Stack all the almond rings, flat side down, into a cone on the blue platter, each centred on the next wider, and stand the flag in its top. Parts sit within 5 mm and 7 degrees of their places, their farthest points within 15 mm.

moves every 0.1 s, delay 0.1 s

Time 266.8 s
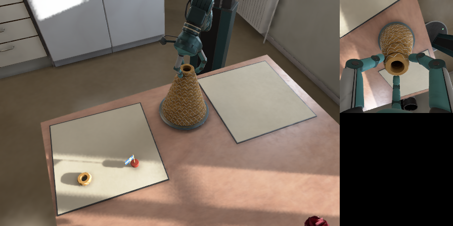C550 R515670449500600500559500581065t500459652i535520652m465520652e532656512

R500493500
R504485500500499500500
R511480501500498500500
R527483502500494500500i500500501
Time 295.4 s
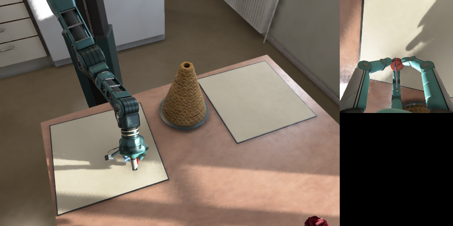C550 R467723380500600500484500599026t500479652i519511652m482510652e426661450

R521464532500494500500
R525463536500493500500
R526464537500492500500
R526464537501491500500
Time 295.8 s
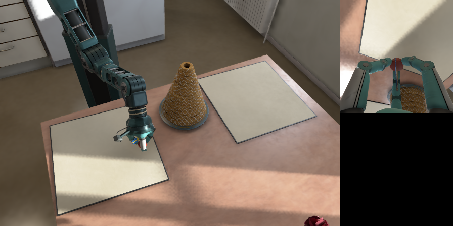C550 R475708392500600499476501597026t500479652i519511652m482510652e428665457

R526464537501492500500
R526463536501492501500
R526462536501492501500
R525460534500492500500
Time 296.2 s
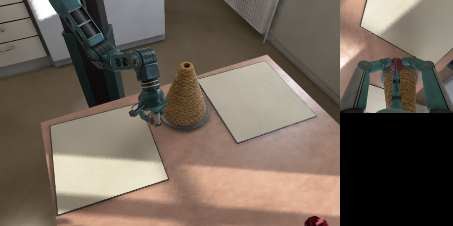C550 R486693408500600499464501593026t500479652i519511652m482510652e435664463

R524460533500492500500
R523459533501492500500
R523459533501492500500
R523459532501492500500
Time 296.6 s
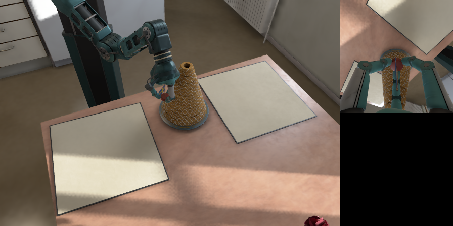C550 R496676422500600499453501588026t500479652i519511652m482510652e444658467

R523459533500493500500
R524463535500492500500
R525468536501492500500
R524480534501492501500
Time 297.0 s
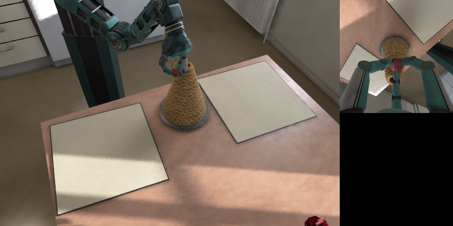C550 R506659437500600499443501582026t500479652i519511652m482510652e454648471

R520492529500493500500
R513500519
R506502509500498500500
R502502502
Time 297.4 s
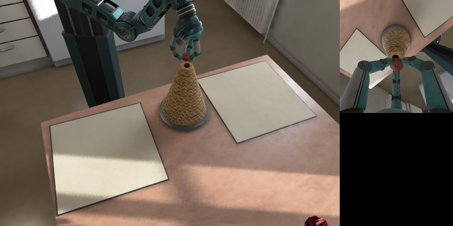C550 R515654449500600499436500577026t500479652i519511652m482510652e460643478

hold
hold
hold
R500507500
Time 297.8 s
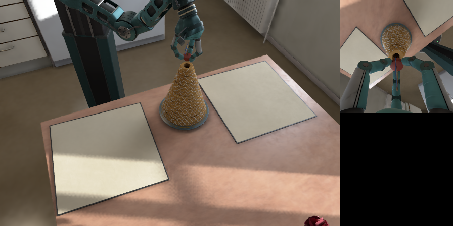C550 R515654450499600500435500576026t500479652i519511652m482510652e460643478

R500514499
R499516499
R500513500
R500510500
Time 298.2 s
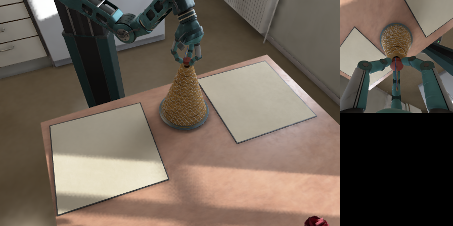C550 R515660449499600500435500576026t500479652i519511652m482510652e459646479

R500508500
R500505500
hold
hold
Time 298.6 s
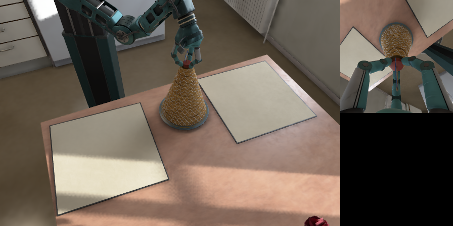C550 R515663449499600500435500576026t500479652i519511652m482510652e457648479

hold
Rt500504498i494496497m506497497
Rt500501500i499500500m501500500
Rt500499500i501500500m499500500
Rt500498500i501501500m499501500
Rt500498500i502501500m498501500
Rt500497500i502501500m498501500
Rt500492500i507504500m492505500
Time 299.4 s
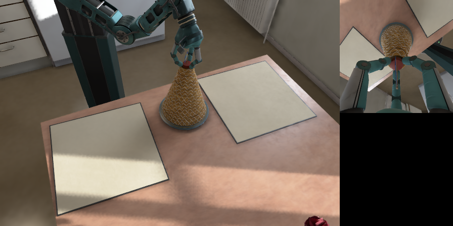C550 R515663449499600500435500576031t500476652i522512652m480512652e457648479

Rt500489500i509505500m490506500
hold
Rt500495500
hold
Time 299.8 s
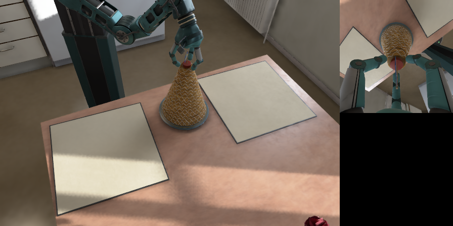C550 R515662449499600500435500576052t500466652i530517652m471517653e457648479

hold
R500498500
R500496500
R500487500
R499474500
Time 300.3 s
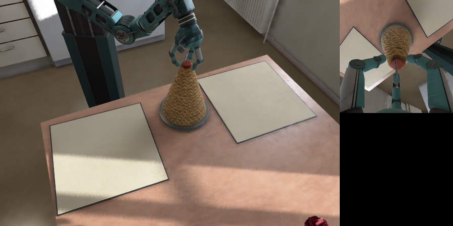C550 R515662449500600500435500576054t500465652i531518652m469518653e458648479

R498463498500501499500
R496458494
R490462483501504500500
R481472468501508500500
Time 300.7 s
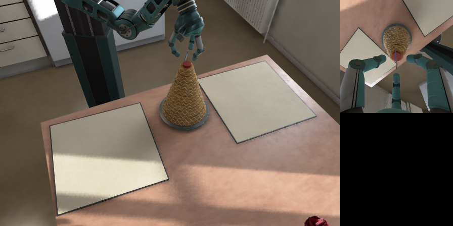C550 R515648448500600499436501577054t500465652i531518652m469518653e461639477

R475484457500510500500
R472492452500511500500
R474498456500510501500
R479501464500509501500
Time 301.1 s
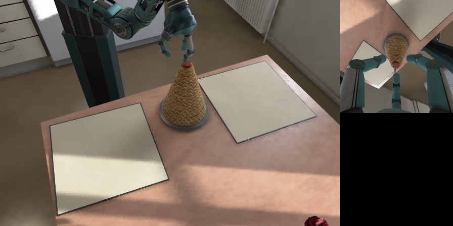C550 R506640432501600500447500585054t500465652i531518652m469518653e459633466

R486502475499506500500
R492501486499504500500
R496500495
hold
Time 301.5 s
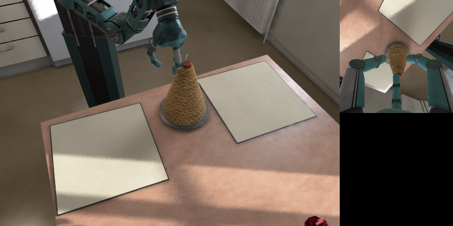C550 R499640420500600500455500589054t500465652i531518652m469518653e455633459

R500500500
hold
hold
hold
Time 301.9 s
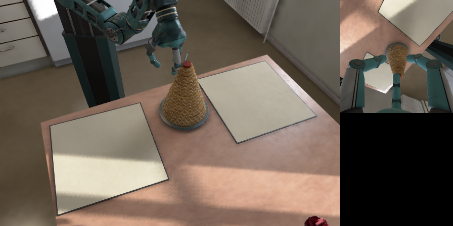C550 R499640420500600500456500590054t500465652i531518652m469518653e455633459

hold
hold
hold
hold
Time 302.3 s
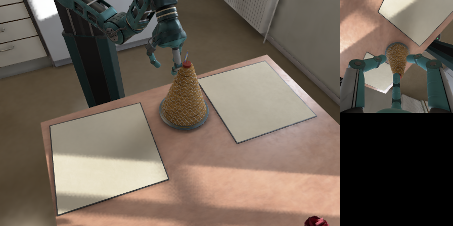C550 R499640420500600500456500590054t500465652i531518652m469518653e455633459

done
